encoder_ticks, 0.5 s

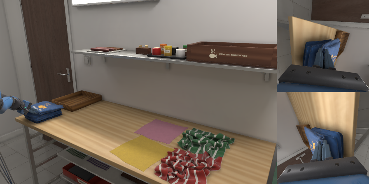R joints -50 -14 94 -49 -53 -15, 419 -19 96, 79 0 -62, -61 6 -79, 7. L joints -23 -24 102 -34 -32 -49, 429 143 95, 79 0 -62, 62 -6 78, 8. Torso joints 841. Base. Camera -473 -1494 724, 80 51 -30, 53 -85 -2
1478,1889,3119,1487,1447,1877,7,1791,1773,3203,1661,1679,1486,8,841,0,0,2048

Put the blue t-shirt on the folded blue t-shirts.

1457,1886,3100,1455,1450,1923,4,1778,1766,3185,1608,1700,1546,8,841,0,0,2048
